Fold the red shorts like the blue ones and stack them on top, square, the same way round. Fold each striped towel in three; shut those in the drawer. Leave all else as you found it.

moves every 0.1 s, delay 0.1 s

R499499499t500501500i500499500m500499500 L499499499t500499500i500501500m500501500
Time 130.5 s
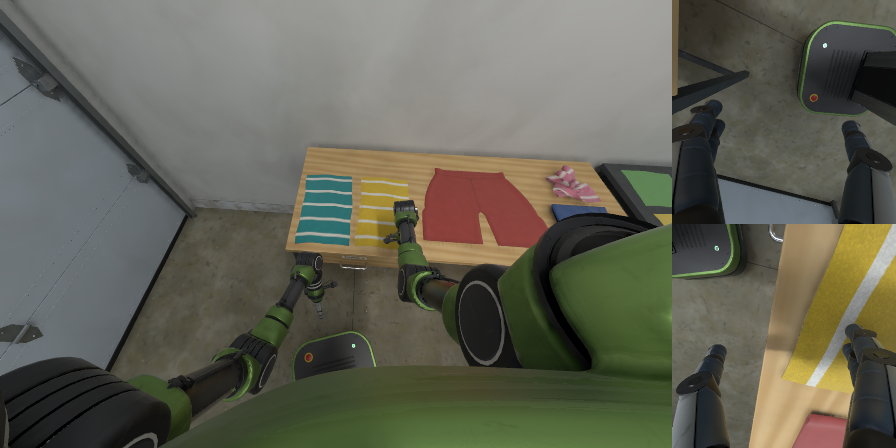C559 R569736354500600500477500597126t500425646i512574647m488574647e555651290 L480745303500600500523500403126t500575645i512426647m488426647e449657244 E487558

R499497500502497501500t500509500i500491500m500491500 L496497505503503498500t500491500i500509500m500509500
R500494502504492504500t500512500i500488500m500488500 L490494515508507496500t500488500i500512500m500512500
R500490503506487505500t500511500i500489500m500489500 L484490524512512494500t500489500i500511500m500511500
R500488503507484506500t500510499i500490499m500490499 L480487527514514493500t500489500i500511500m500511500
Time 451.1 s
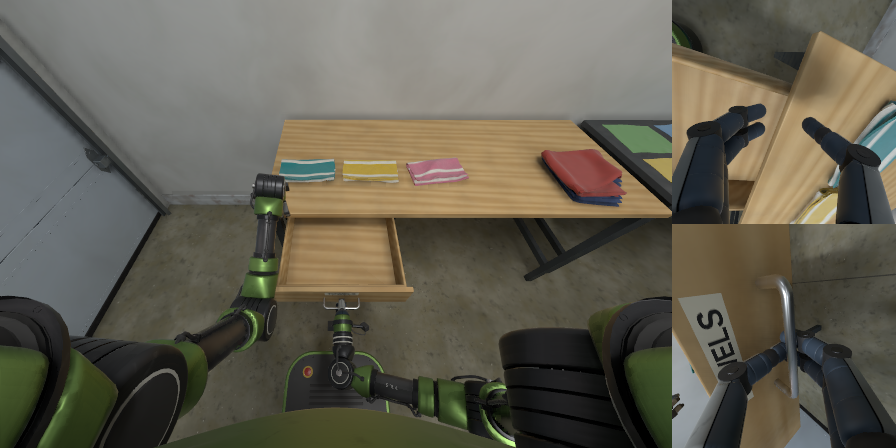C555 R504713305499567574500574433000t500501642i512505646m488505645e583656234 L449667384500599517474484595040t500529645i512472646m488472647e448651279 E500554

R501497487499500500500
Rt500518489
hold
hold
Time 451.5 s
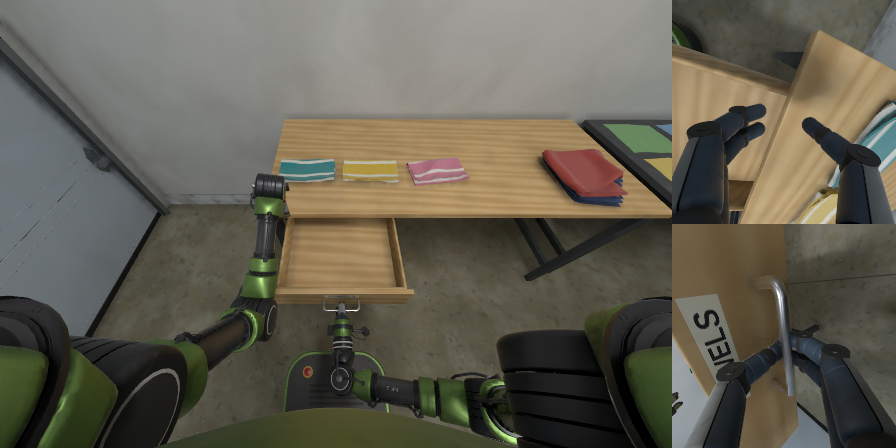C556 R504713301499568573500573432000t500497644i512503646m488504645e584656234 L449668383500599517474484595040t500529645i512472646m488472647e448651278 E500554

hold
R500496498
R500496504
R500496505
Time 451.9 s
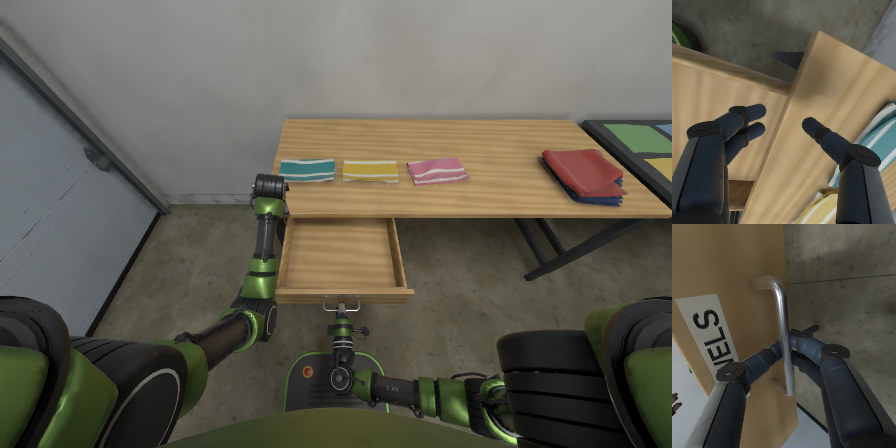C556 R504713301499568573500573432000t500497644i512503646m488504645e584656234 L449668383500599517474484595040t500529645i512472646m488472647e448651278 E500554

R500496503501500500500
R500497501i500482490m500485492
Ri500483491m500486493
hold
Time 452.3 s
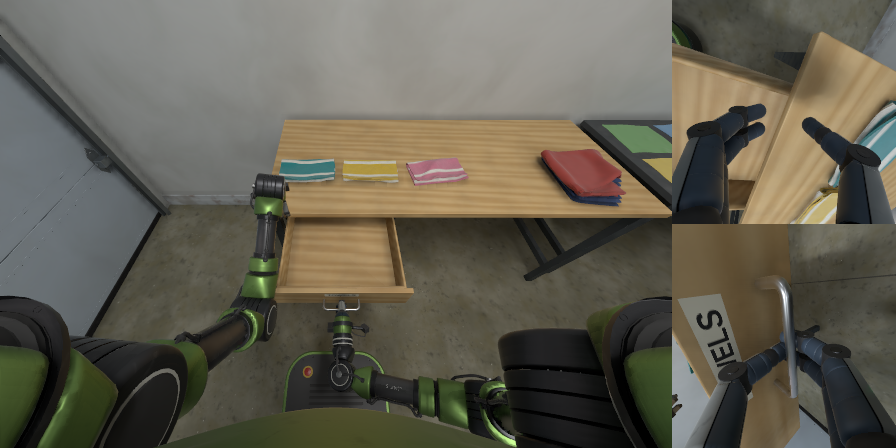C555 R504713304499568574500574432000t500501642i512504646m488505645e583656235 L449667384500599517474483595040t500529645i512472646m488472647e448651279 E500554

hold
Rt500504498i500492497m500494498
Rt500494503i500501501m500502501
Rt500485503i500509500m500510501
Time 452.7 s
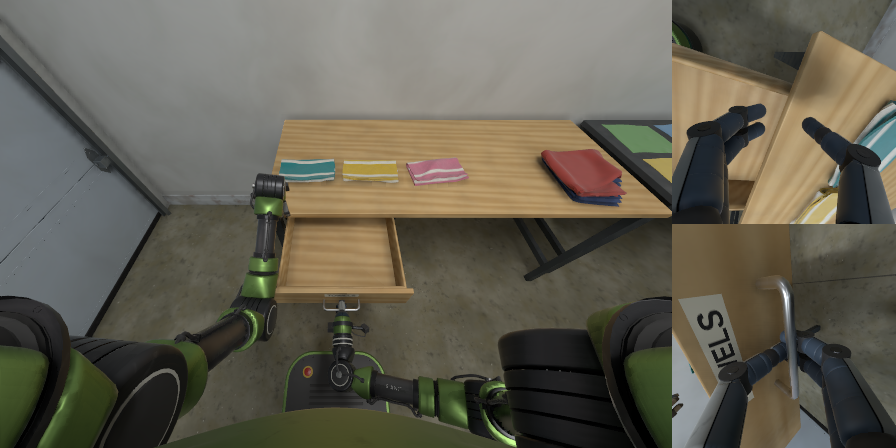C555 R504713304499567574500574433000t500501643i512505646m488506646e583656235 L449667384500599517474484595040t500529645i512472646m488472647e448651279 E500554

Rt500478502i500516499m500517500
Ri500516499m500517500
Ri500513500m500511500
Rt500492501i500505500m500503500 L500499499
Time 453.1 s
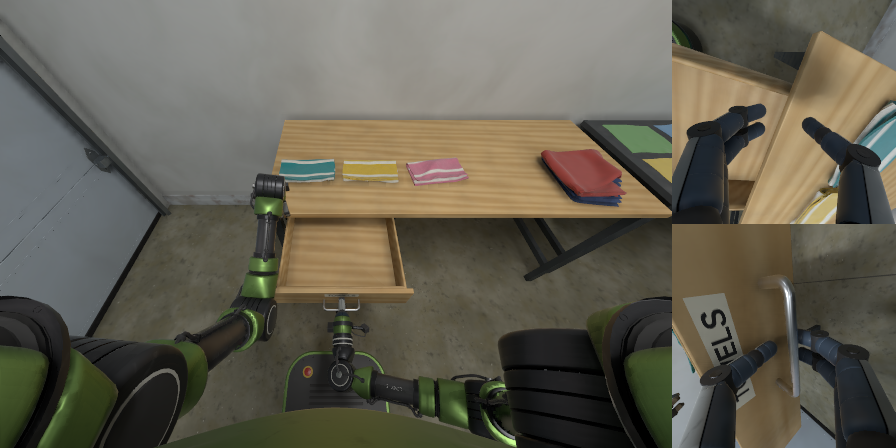C555 R504712304499567574500574433021t500483644i512520646m488522646e583656235 L449667384500599517474484595040t500529645i512472646m488472647e448651279 E500554

Rt500492501i500501500m500499500
R500497497t500492502i500499500
R500491491t500492502
R500486485
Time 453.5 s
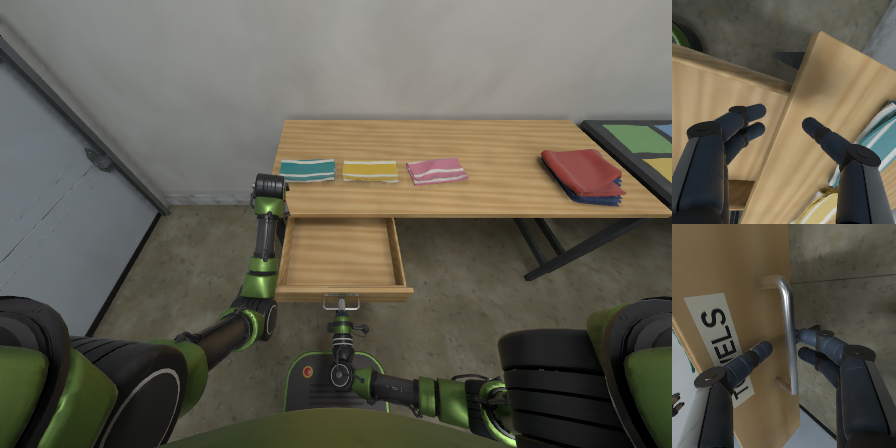C555 R504712303499567574500574433028t500478645i512523646m488523646e583656235 L449667384500599517474484595040t500529645i512472646m488472647e448651279 E500554

R501483481
R501486483t500502500
R500491489t500504499
hold
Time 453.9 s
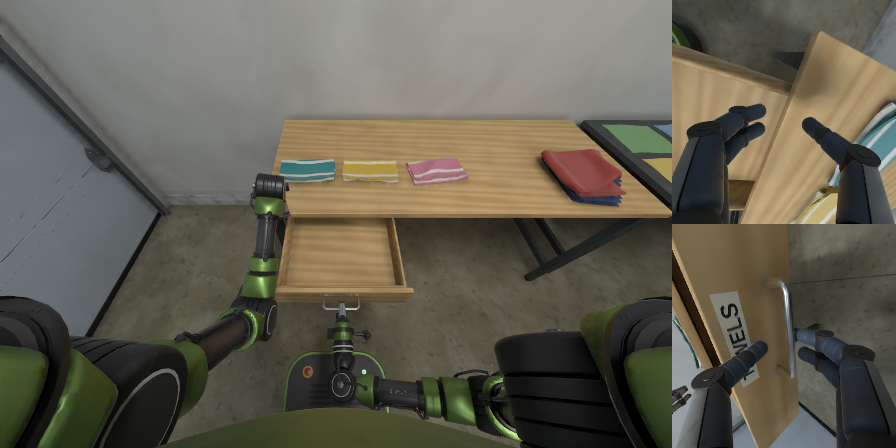C555 R504707298499568574500574432031t500474646i512522646m488522646e586655237 L449667384500599517474484595040t500529645i512472646m488472647e448651279 E500554

hold
R500499499t500501500
hold
R500497499499500500500t500495500i500505500m500505500 L499499500t500505500i500495500m500496500
R500488499495500500500t500489500i500511500m500511500 L494501506m500495500
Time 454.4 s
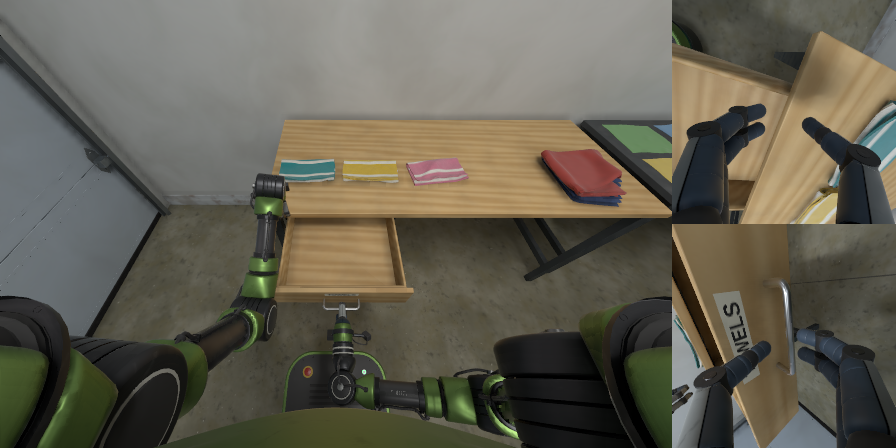C555 R504706298499568574500574432028t500477645i512522646m488522646e586655238 L449667384500599517474484595040t500529645i512472646m488472647e448651279 E500554

R500477498490501500500 L490502512500499500500m500496500
R500468498486501501500 L489502513
R499463497485501501500 L491501510i500499500
R499462497485500501500 L494500506
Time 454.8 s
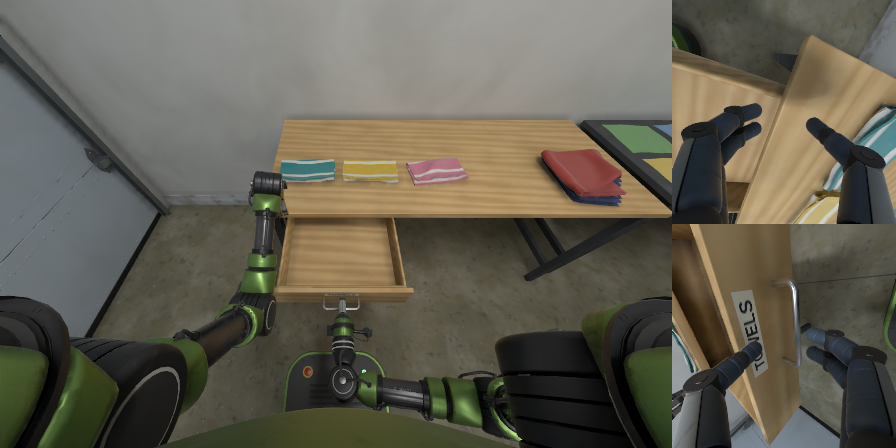C555 R504699297499576565499565424049t500466645i512533646m488533646e588654237 L446668387500599517474484595049t500534645i512468646m488467647e447650282 E500554

R499462499485501501500 L495500505500500500500
R497461511484501501500 L495501505
R495459526483502501500 L494501506499499499500
R493457537483501500500 L493501507
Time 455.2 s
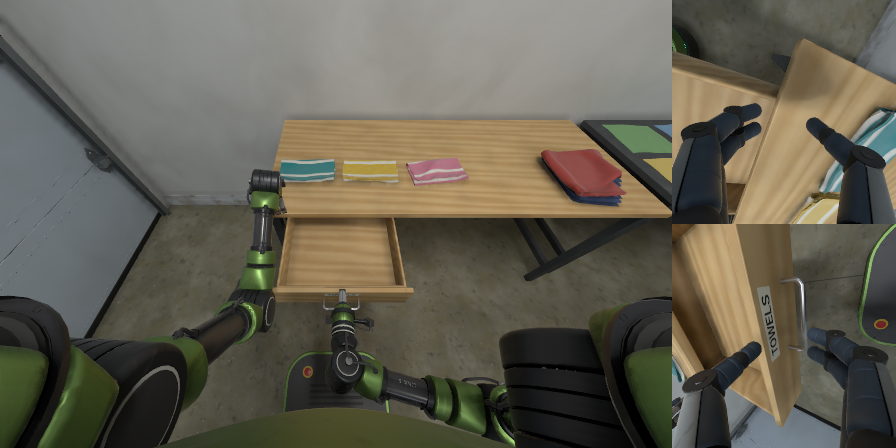C555 R504687298499586550498550414050t500466645i512533646m488533646e588654233 L444669389500599516474484595049t500534645i512467646m488467647e446649284 E500554

R492458543483501500500 L493501507
R490466550486501500500 L494501506
R489475558489501500500 L495501505
R488483563491501500500 L496500505
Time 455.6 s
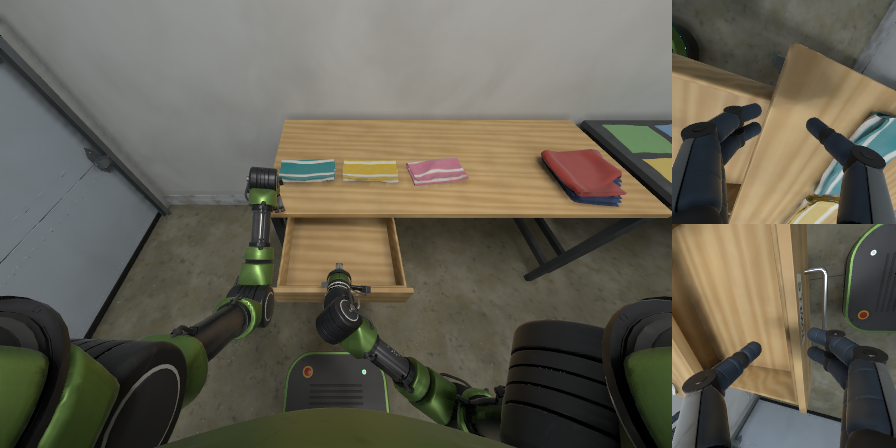C555 R501675312500594533496533406050t500466645i512533646m488533646e570659231 L442669392500599516473485595049t500534645i512467646m488467647e446648286 E500554

R488486565492501500500 L496500505
R488487565493501501500 L496500505
R487488566494501501500 L496500504
R487491567495501500500 L496500503499500500500
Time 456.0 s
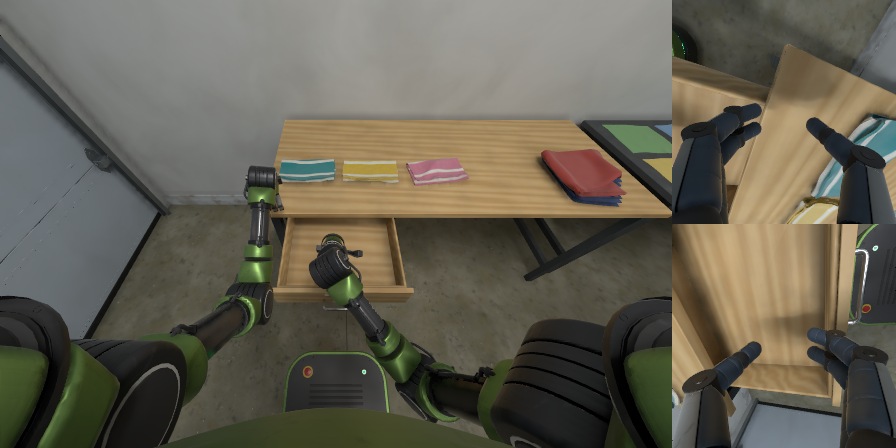C555 R496671334500597523495523403050t500466645i512533646m488533646e550660245 L441670394500599516473485595049t500534645i512467646m488467647e445647287 E500554

R487495568497501500500 L497499503
R487498568498501500500 L498500502
R487500568499501500500 L498500502
R486500568499501501500 L498500502
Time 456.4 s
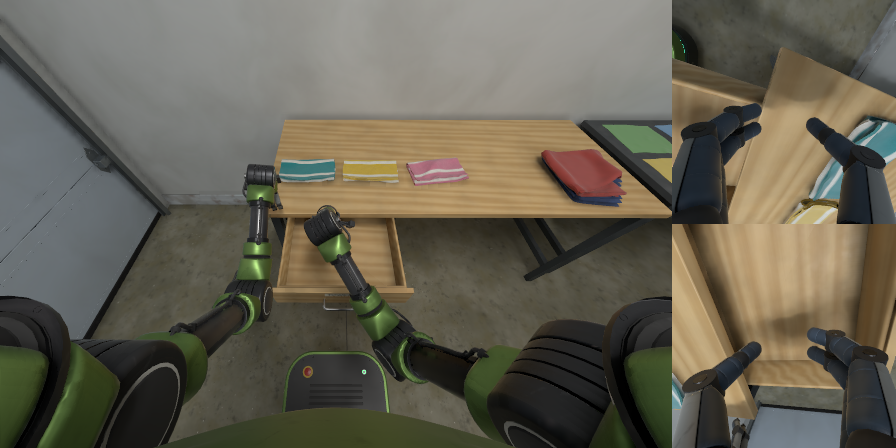C555 R492669356500598519494518402050t500466645i512533646m488533646e538656263 L440670395500599515473486595049t500534645i512467646m488467647e445647288 E500554

R486501568499501501500 L498499502500499500500
R486501568499501501500 L498499502
R486501568499501500500 L498499502
R486501568499501500500 L498500502
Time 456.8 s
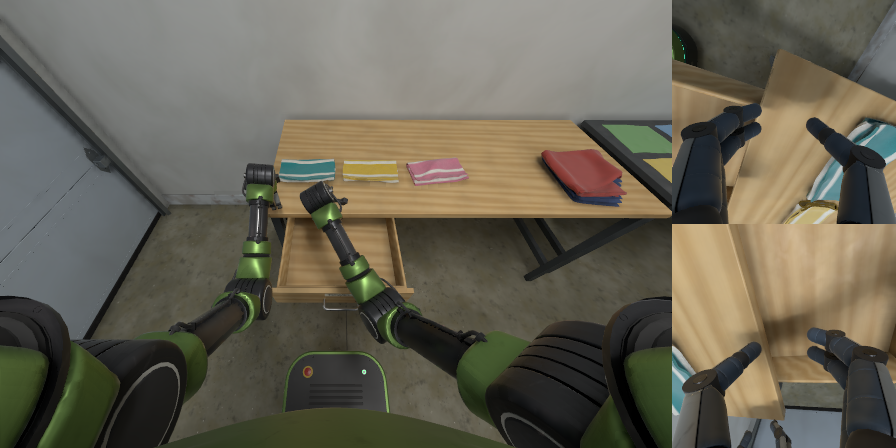C555 R487670379500599516493516402050t500466645i512533646m488533646e530647281 L439670395500599514472486595049t500534645i512467646m488467647e445646289 E500554

R487500564499501501500 L498500502
R491500545
hold
R498500506
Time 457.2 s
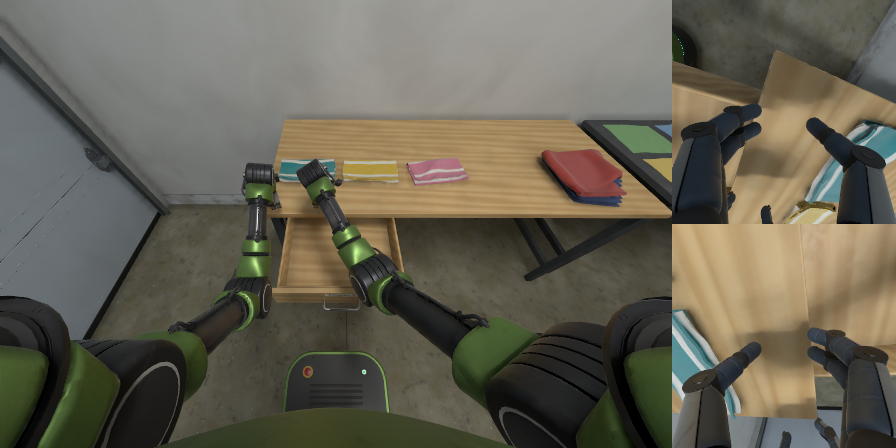C555 R483670398500599514492514401050t500466645i512533646m488533646e523633297 L438671396500599514472486595049t500534645i512467646m488467647e444646289 E500554

R499500499501500500500 L501498499
hold
R500500499
hold
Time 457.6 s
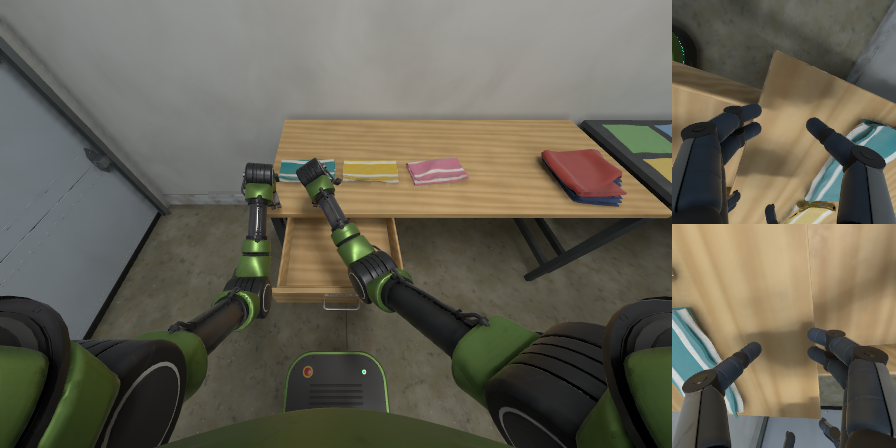C555 R483670399500599515492515401050t500466645i512533646m488533646e523632299 L438670396500599515472486595049t500534645i512467646m488467647e444646290 E500554

hold
hold
L502498499
hold
hold
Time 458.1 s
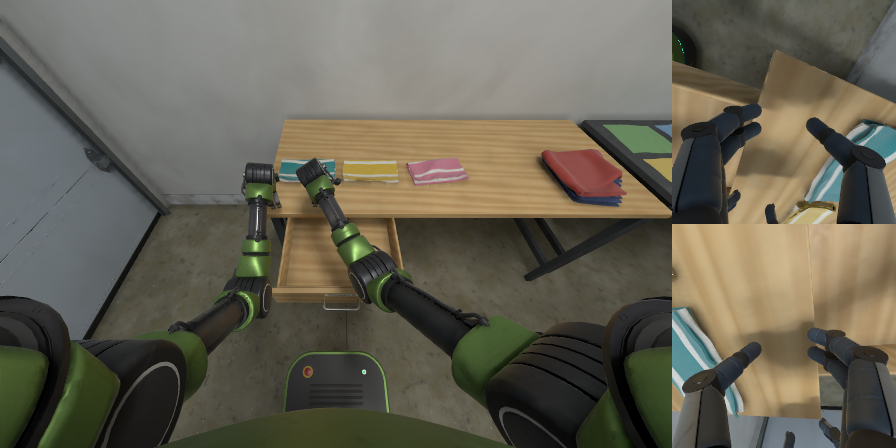C555 R483670399500599515492515401050t500466645i512533646m488533646e523632299 L438670396500599514472486595049t500534645i512467646m488467647e444646290 E500554

hold
B501500500
B506499500
B515499501
B526498501
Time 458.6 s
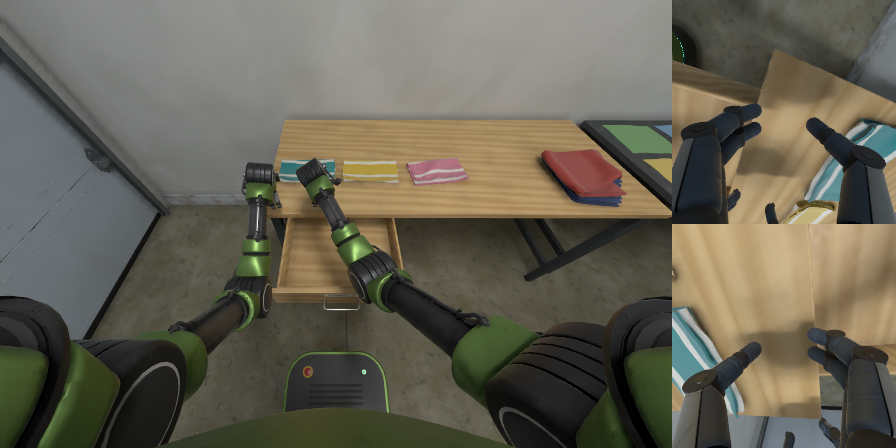C555 R483670399500599515492515401050t500466645i512533646m488533646e523632299 L438670397500599515472486595049t500534645i512467646m488467647e445646290 E500554

B536497502
B543496502
B548496502
B549496502
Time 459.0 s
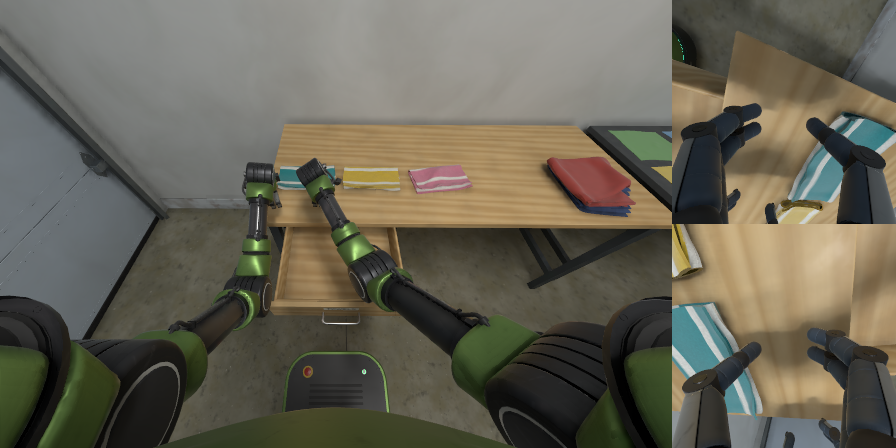C555 R483671400500599515492515401050t500466645i512533646m488533646e523632299 L438670397500599514472486595049t500534645i512467646m488467647e444645291 E500554

B548497503
B544497502
B538497502
B530497501
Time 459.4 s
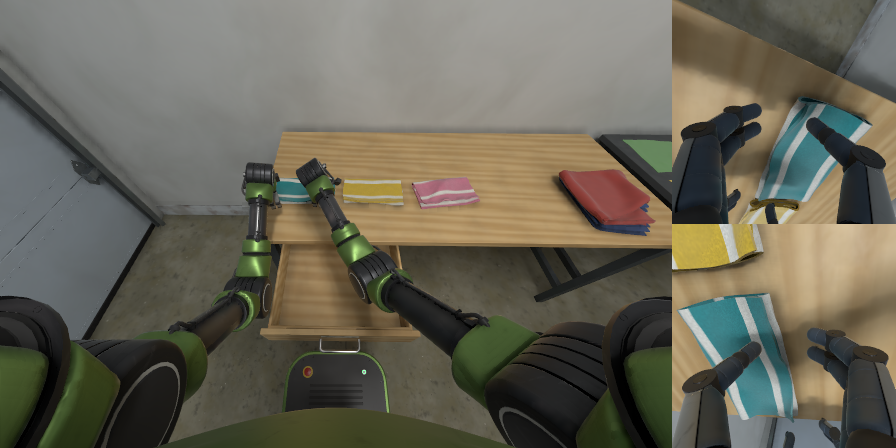C556 R483670399500599515492515401050t500466645i512533646m488533646e523632298 L438670396500599514472486595049t500534645i512467646m488467647e444645289 E500554

B520498501
hold
hold
hold
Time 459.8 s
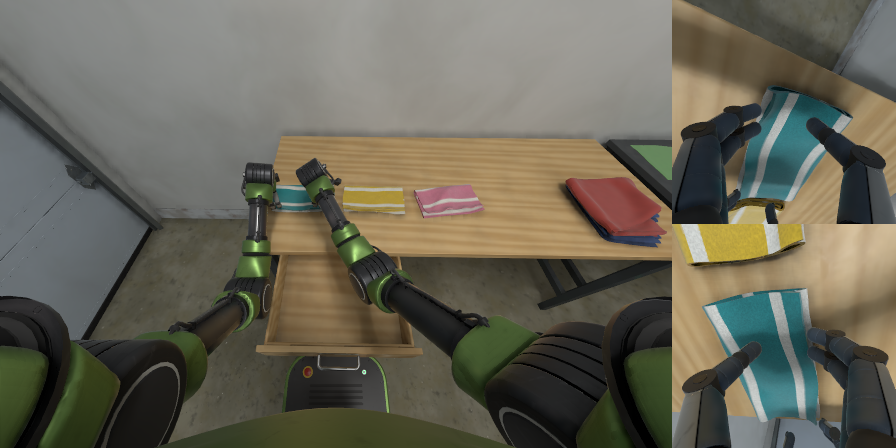C556 R482671398500599514492514401050t500466645i512533646m488533646e522632296 L438670395500599514472486595049t500534645i512467646m488467647e444646288 E500554

hold
hold
hold
hold
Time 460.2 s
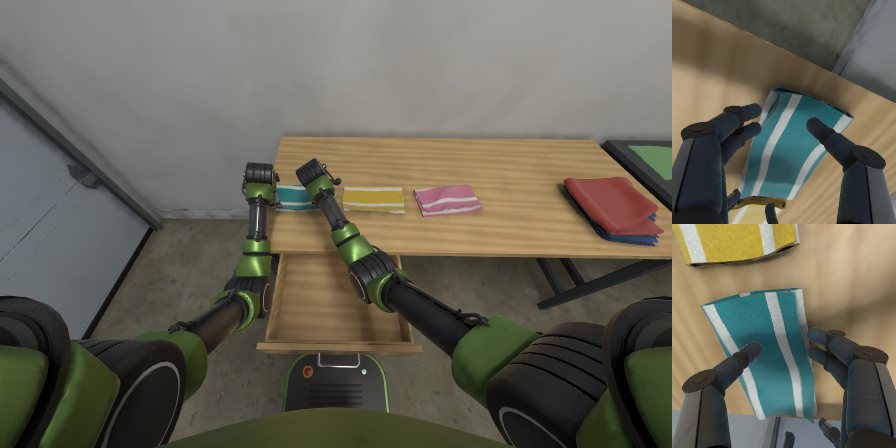C555 R483670399500599515492515401050t500466645i512533646m488533646e523632299 L438670397500599515472486595049t500534645i512467646m488467647e444645290 E500554

hold
hold
hold
hold
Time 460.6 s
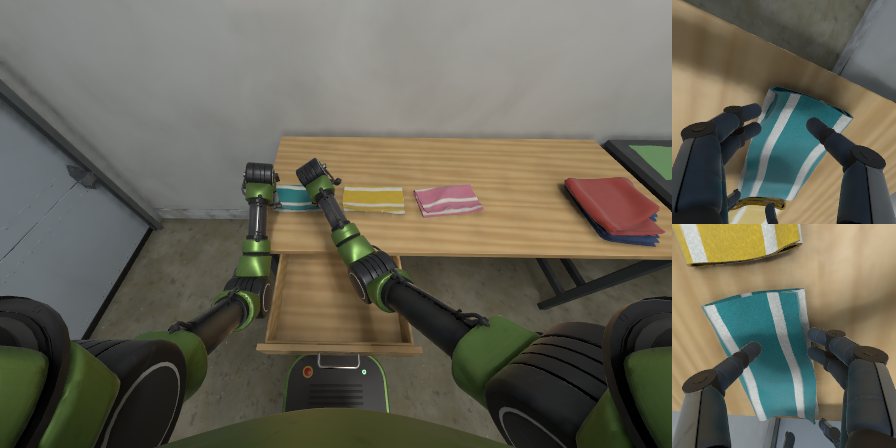C555 R483670399500599515492515401050t500466645i512533646m488533646e523632299 L438670396500599515472486595049t500534645i512467646m488467647e444646290 E500554

hold
hold
R505506497500499500500 L505506498500501500500
R508514495500498500500 L508514497500502501500
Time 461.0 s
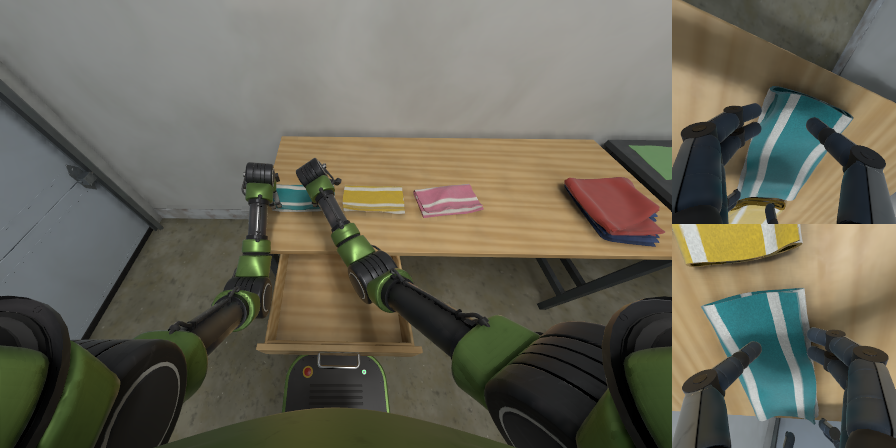C555 R483670399500599515492515401050t500466645i512533646m488533646e523632298 L438670396500599514472486595049t500534645i512467646m488467647e444645290 E500554

R512521494500497500500 L512521496500503501500
R512522495 L512522496501503501500
R509520496500498500500 L509521497
R505518497 L505519497
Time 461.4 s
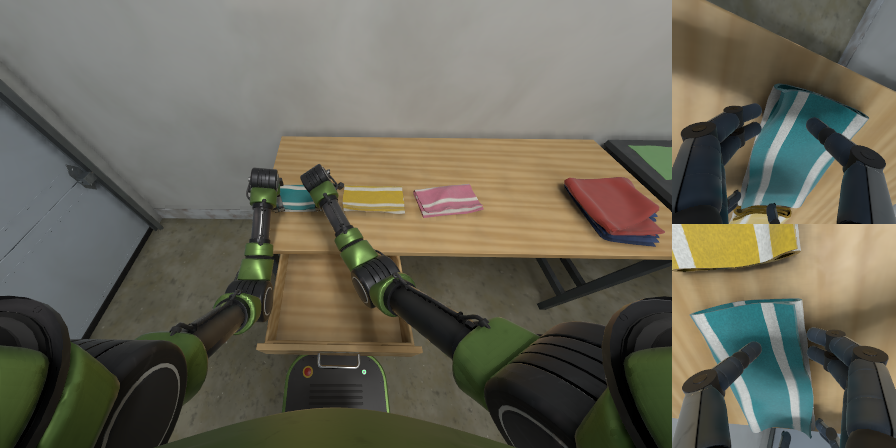C555 R485676398500599515494514401050t500466645i512533646m488533646e525635296 L441676396500599515474486596049t500534645i512467646m488467647e445647288 E500554

R502512498 L502512499
hold
hold
hold
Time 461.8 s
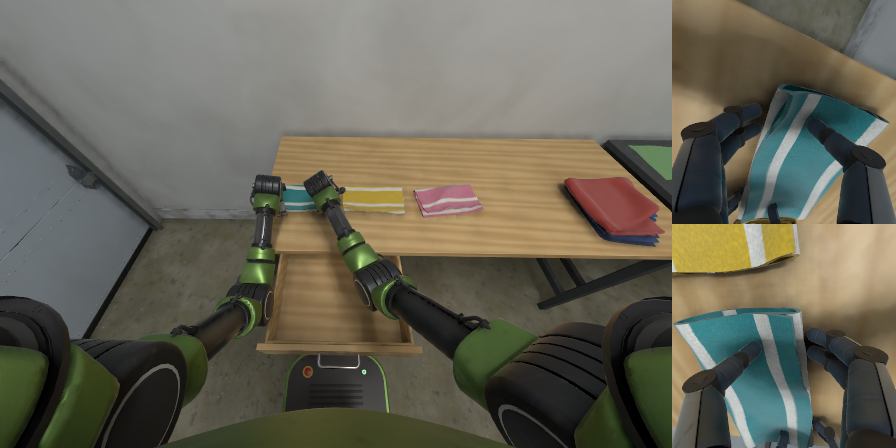C555 R486681397500599514495514401050t500466645i512533646m488533646e526636295 L442681396500599515475485596049t500534645i512467646m488467647e446648286 E500554

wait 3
R501500499
Lt500501501i500499501
hold
hold
R501500502502500500500t500505500i500496500m500495500 L500500501502500500500t500495500i500505500m500505500
R501500504504500500500 L499500504503500500500t500494500
Rt500505500i500496500 L499500504503500500500m500505500
Rt500501500i500500501m500499500 Lt500493498i500504499m500504499
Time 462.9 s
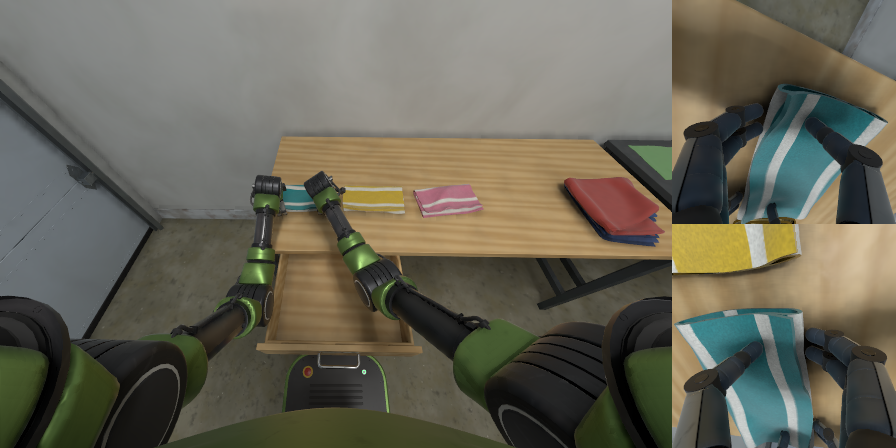C555 R487681398500599516495516401045t500469645i512531646m488530646e526636295 L442681396500599516475484596044t500531646i512470647m488470647e446648286 E500554

Rt500509498i500493499m500493499 Lt500488496i500509498m500509498
Rt500517495i500487497m500487497 Lt500487496i500510498m500509498
Rt500519494i500485496m500485496 Lt500493498i500506499m500506499
Rt500511497i500491498m500490498 Lt500499501m500502500
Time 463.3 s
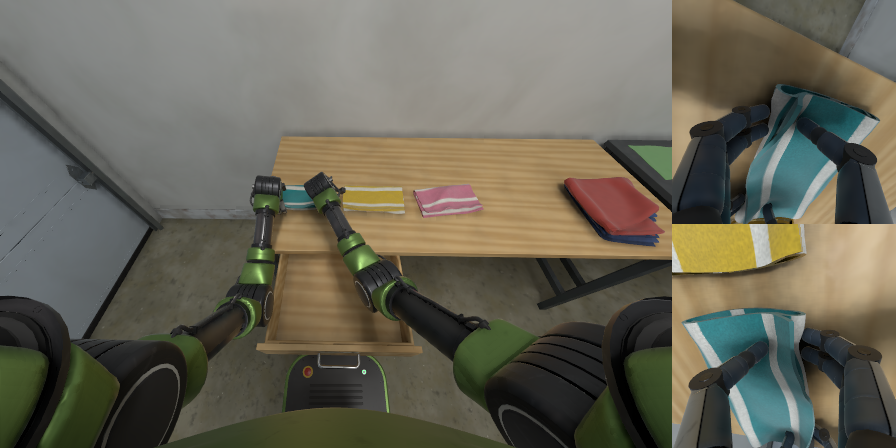C555 R487681399500598518495518402030t500477644i512525645m488524646e526637295 L442681397500598518475483595026t500521643i512478645m488478645e446648286 E500554

Rt500503500i500496500m500496500 Li500500501
R501499501502500500500t500501501i500497501m500498501 L500499500502500500500t500497500i500503500m500504500
R501500503505500500500t500501501i500498501m500499501 L499499503505500500500t500493498i500506499m500506499
R501500504505500500500t500499502i500499501m500500501 L499500503505500500500
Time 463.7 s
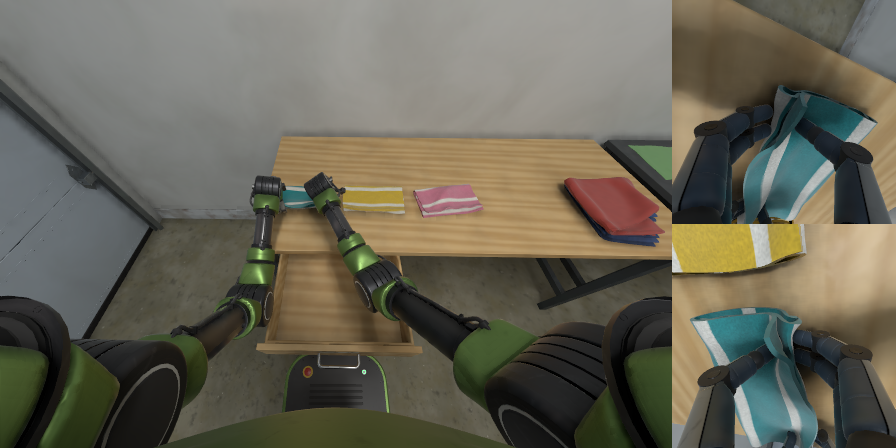C555 R487681399500598518495518402013t500486642i512517644m488516644e526637295 L442681397500598518475482595022t500519644i512480646m488480645e445648286 E500554

Rt500498502i500500501 Lt500497500i500503500m500503500
Rt500497502i500501501m500501501 L500499501t500501502i500500501m500501501
Lt500502502i500499501m500499501
Lm500500501
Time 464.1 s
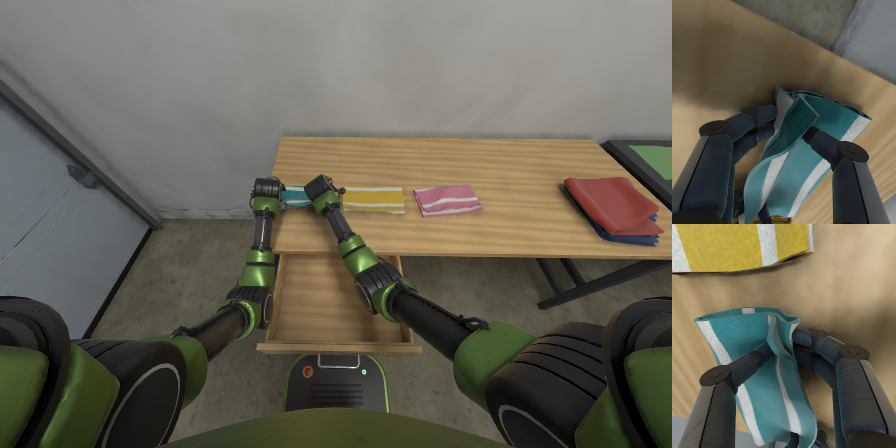C555 R487681400500597522495522403015t500484644i512517646m488517645e526637294 L442681398500597522475478594014t500515643i512484645m488483645e445649284 E500554

Rt500498501 Lt500501501
Ri500501500 Lt500502501i500499501
R501500500502500500500t500501500i500499500m500498500 L500500500502500500500t500498500i500502500m500503499
R501500502506500500500t500505498i500495499m500495499 L500500502506500500500t500494498i500505499m500506498
R501500503507500500500t500510496i500491497m500491497 L499500503507500500500t500493497i500506498m500507498
R501500502506500500500t500508497i500492498 L500500502506500500500t500495498
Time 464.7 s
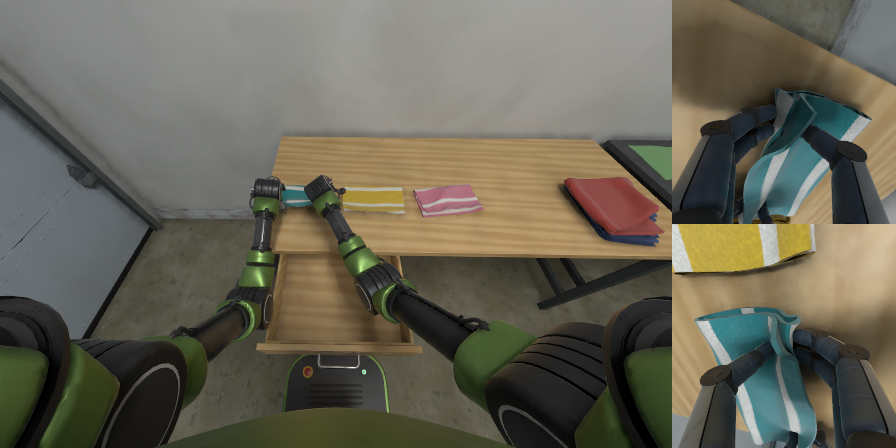C555 R487681401500597525495524403015t500485644i512517646m488516646e527638293 L441681399500597525475476594014t500515644i512485646m488483646e445649284 E500554

Ri500495499m500495499 Lt500498500i500502500m500503500
Rt500504499i500497499m500497499 Lt500499500i500501500m500501500
Rt500503500i500498500m500498500 Lt500500501
Rt500502500 Li500500501m500500501
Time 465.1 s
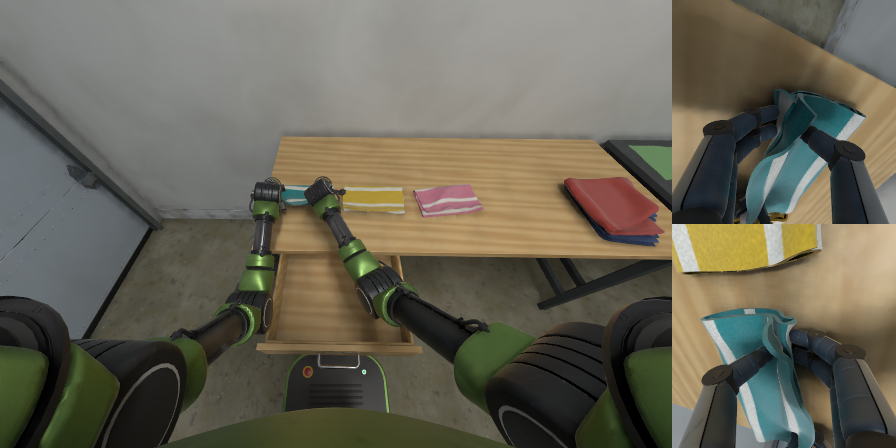C555 R487681401500596529495529405010t500487643i512514645m488513645e527639292 L441681400500596530475471593010t500513644i512486646m488486645e445650282 E500554

Rt500501500i500499500m500499500 Lt500501501
Rt500504499i500497499m500496499 Lt500498500i500502500m500502500
Rt500511496i500491497m500491497 Lt500490496i500508497m500509497
Rt500518491i500485494m500485494 Lt500482492i500514494m500515494
Rt500519491i500484494m500485494 Lt500480490i500516493m500517493
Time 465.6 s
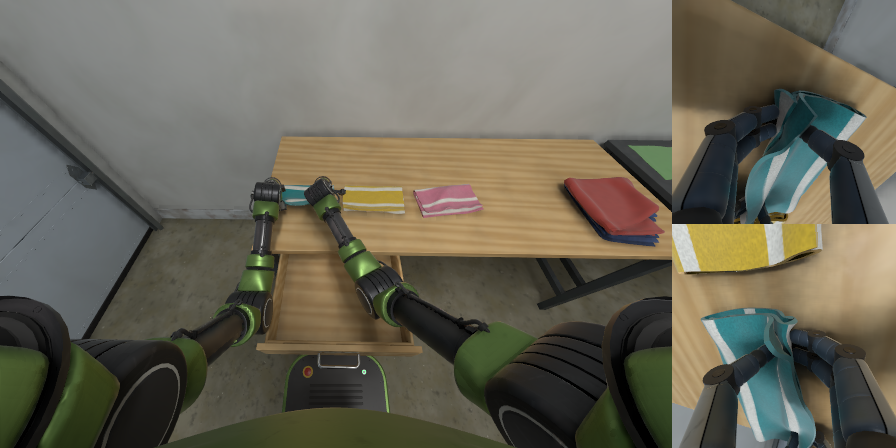C555 R487681401500596530495530405009t500488644i512514646m488513645e527639292 L441681400500596530475471593009t500513644i512487646m488486646e445650282 E500554

Rm500485494
Li500515494
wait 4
R501490500502500500500 L500490500502500501500
R501480500504500500500 L500480501504500501500
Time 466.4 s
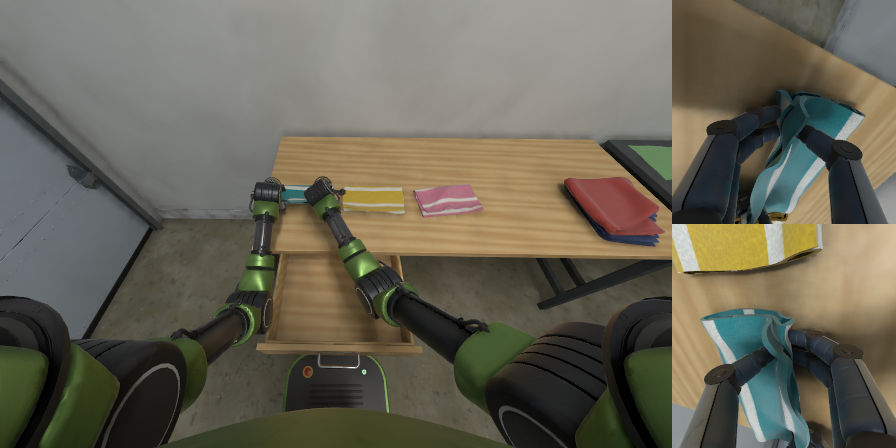C555 R487681401500596530495529405006t500489643i512512645m488511645e527639292 L441681400500595530475471593004t500510644i512489645m488490644e445650282 E500554

R501471501505500500500 L500472502505500500500
R501468500506500500500 L501468501506500500500
R502468497506501500500i500486494 L502469498506500500500
R504470493506501500500t500518491 L503470494506500500500
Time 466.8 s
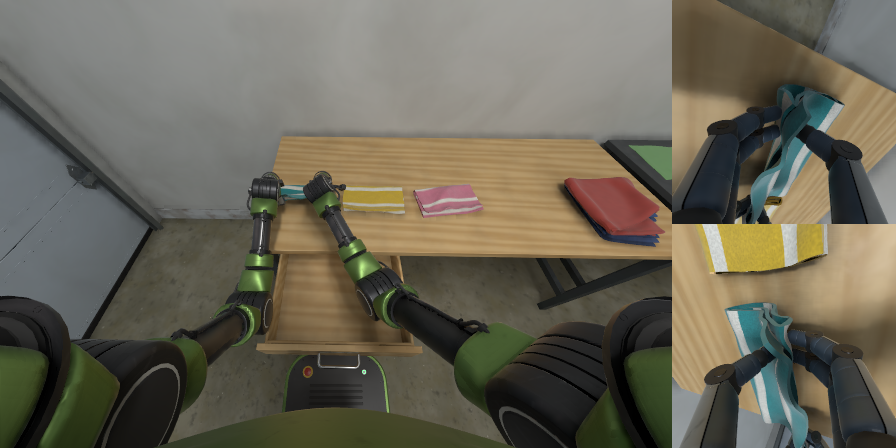C555 R487672402500594535495535406005t500489643i512512645m488511645e527640291 L441672400500594535475466591004t500510644i512490645m488490644e445650282 E500554

R505471491505501500500 L504471492505500500500
R505472489505501500500 L504471491505500500500
R505471490505501501500 L504472491505500500500i500514494
R505473488505501501500 L505473489505500500500
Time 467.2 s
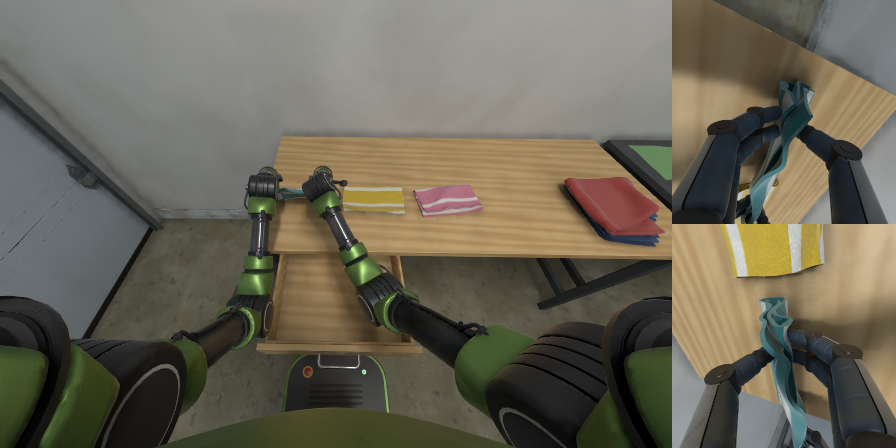C555 R488663399500591540494540409005t500489643i512512645m488511645e528642288 L443663398500591541475461589004t500510644i512490645m488490644e446651280 E500554

R508477483505501501500 L507477484505500500500
R510483477505501500500 L510482479504500501500
R513487472504502500500 L512487474504500501500
R513489471504502501500 L513489472504500500500
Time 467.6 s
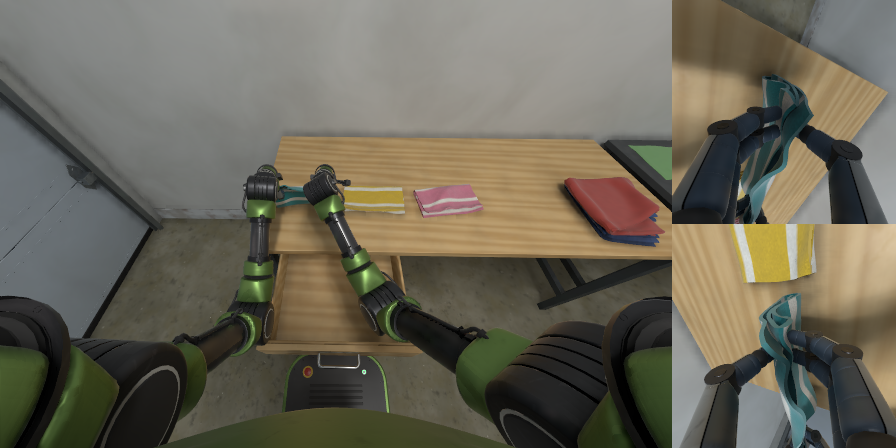C555 R490656394499589545493545411005t500489643i512512645m488511645e530645284 L445656393500589545475456586003t500511644i512490645m488490644e446652276 E500554

R513489470504502501500 L513490472504500500500
R513491472504502501500 L512490474504500500500t500481490
R510493480 L508493481
R506496489m500486494 L505496489
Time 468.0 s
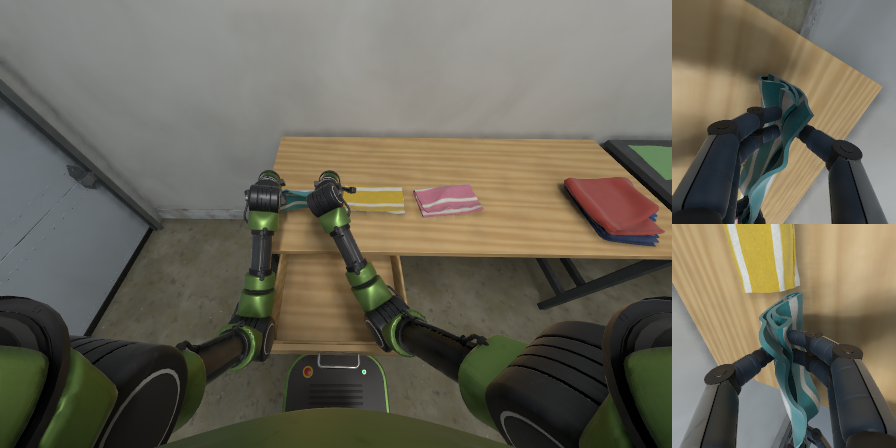C555 R494653385499587549491549413005t500489643i512511645m488511645e533650277 L449652385500587549475452584003t500511644i512490645m488490644e447655269 E500554

hold
hold
hold
hold
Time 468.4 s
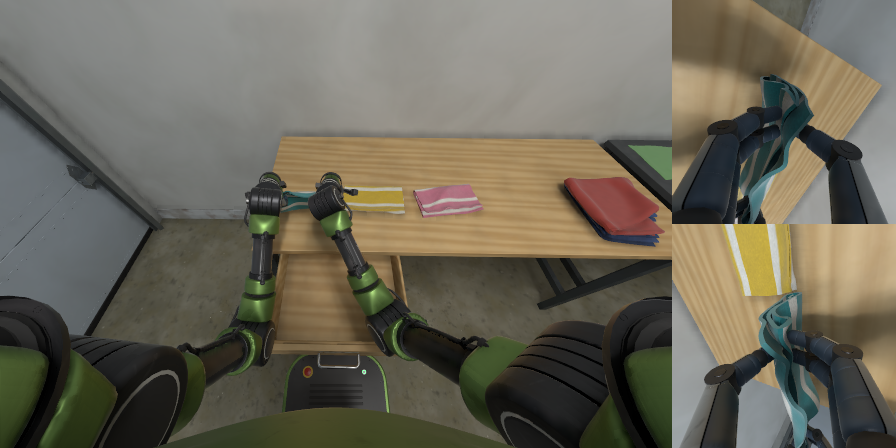C555 R495652384500587550490549414005t500489643i512511645m488511645e534651275 L450652383500587550476452584003t500511644i512490645m488490644e447656267 E500554

hold
hold
hold
hold
